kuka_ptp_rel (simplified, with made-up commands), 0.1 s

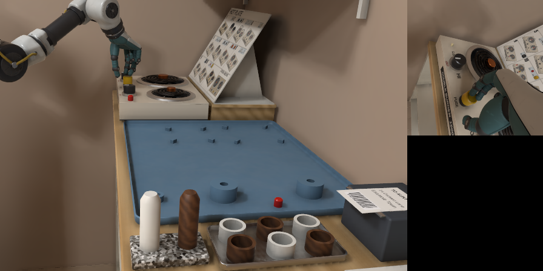R joints 35 -6 87 0 -85 -8, 603 -177 117, 0 0 -100, 99 16 0, 36, tips 15 21 125, 24 72 125, 6 72 126, -10 40 66, -22 39 59. Torso joints 423. Base. Camera -315 -1183 369, 77 56 -32, 61 -79 6

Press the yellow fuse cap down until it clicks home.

PTP_REL {A1 -0.20, A2 0.11, A3 -0.06, A4 0.12, A5 0.26, A6 -0.02}
GRIP(36.2)
